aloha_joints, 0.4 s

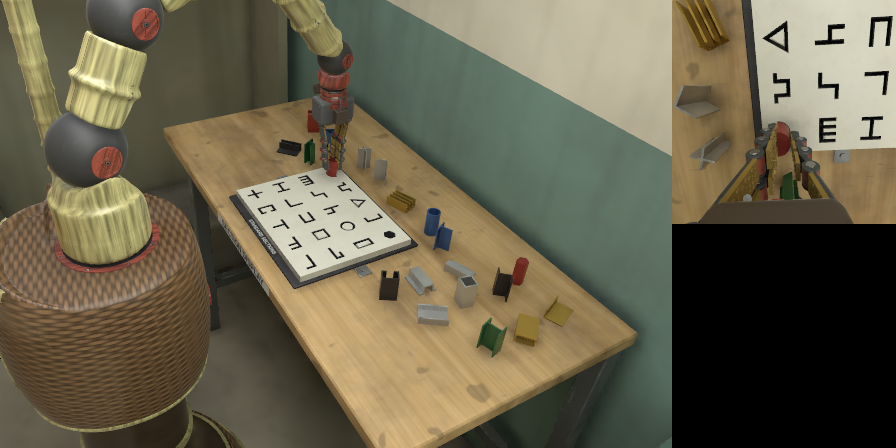R joints -26 29 27 85 0 39 109, 586 274 64, 1 0 -100, -99 -12 -1, 16. Torso joints 270. Base. Camera 70 -939 876, 32 72 -61, 93 -37 4
[-0.457, 0.508, 0.468, 1.478, -0.001, 0.675, 1.907, 0.12, 0.270, 0.000, 0.000, 0.000]

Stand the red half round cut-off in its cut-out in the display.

[-0.457, 0.509, 0.470, 1.480, -0.002, 0.671, 1.907, 0.20, 0.270, 0.000, 0.000, 0.000]
